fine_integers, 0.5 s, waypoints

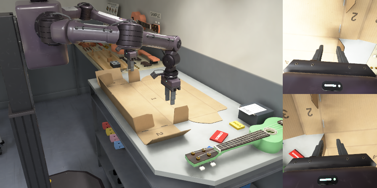R 564 -282 125, 0 0 -100, 1 100 0, 40. L 577 263 126, 0 0 -100, 1 100 0, 40. Base. Camera -23 -1274 683, 37 83 -41, 91 -41 -2
56449,-28212,12511,-115,-31384,-70,4000,57683,26259,12553,-126,-31390,7,4035,0,0,0

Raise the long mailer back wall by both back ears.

58651,-32008,12398,-120,-31422,-49,4000,59114,31005,12264,-107,-31404,-56,4035,-8,2,0
